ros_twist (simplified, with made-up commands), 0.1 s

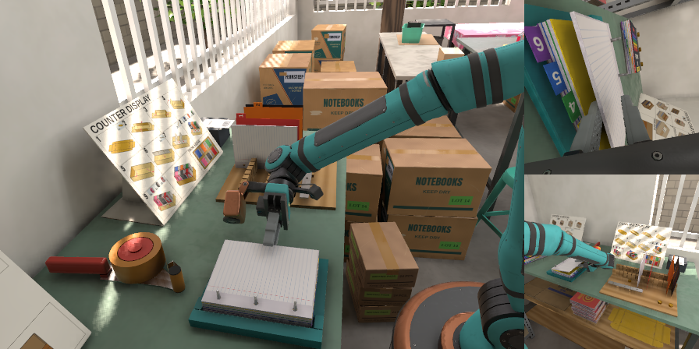R 628 -61 886, 30 91 -30, 9 28 95, 25. Base. Camera 669 472 1369, -5 -86 -51, -99 9 -5

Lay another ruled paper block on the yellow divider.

twist: {linear: {x: -0.010, y: -0.041, z: 0.001}, angular: {x: -0.33, y: 0.09, z: 0.00}}
gripper: {position: 0.025}
cmd_vel: {linear: {x: 0.000, y: 0.000}, angular: {z: 0.00}}
